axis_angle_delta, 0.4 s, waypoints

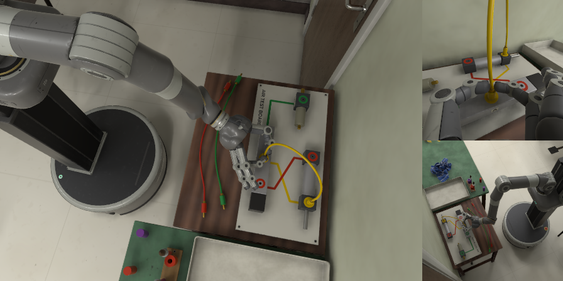R 792 -33 86, 87 -31 -37, -34 -94 -1, 6, tips 0 -17 156, 30 106 170, 0 12 158, -30 108 169. Camera 715 -340 1008, -11 33 -94, 97 23 -3

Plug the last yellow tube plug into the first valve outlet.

position: -2.4 0.9 0.6; rotation: -0.04 -0.72 0.69 0.3; gripper: 2.9; thumb: 0.0 -1.0 0.1; index: 0.0 1.8 -1.3; middle: 0.0 1.2 0.2; ring: 0.0 1.6 -1.2
